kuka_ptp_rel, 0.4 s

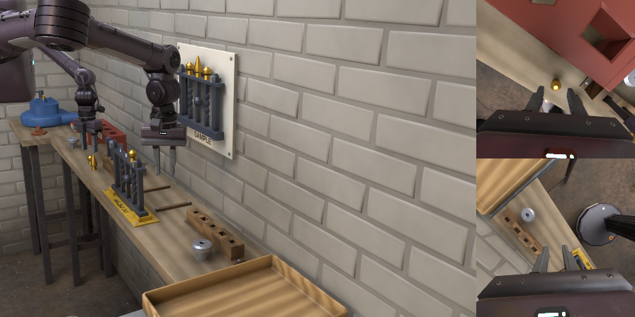R joints 114 66 -129 109 -71 4 61, 431 -339 1040, 0 1 -100, -94 35 1, 26. L joints 84 86 -125 107 -50 -12 -34, 309 432 886, 0 0 -100, 64 -77 0, 46. Torso joints 869. Base. Camera 159 -1477 1458, 37 88 -31, 93 -38 3

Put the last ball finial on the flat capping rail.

R: PTP_REL {A1 -0.02, A2 -0.07, A3 0.00, A4 -0.06, A5 0.01, A6 0.03, A7 0.00}
L: PTP_REL {A1 -2.74, A2 -3.05, A3 -1.02, A4 -2.67, A5 3.95, A6 0.43, A7 0.34}
